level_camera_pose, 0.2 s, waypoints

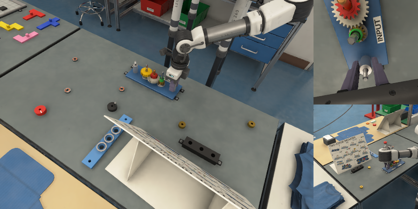R 128 624 591, 0 100 0, 51 0 86, 27. Base. Camera 662, 7 79 61, 100 -9 0
R532656398500600500551500586027 B500500500

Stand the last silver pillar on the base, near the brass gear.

R532656398500600500551500586032
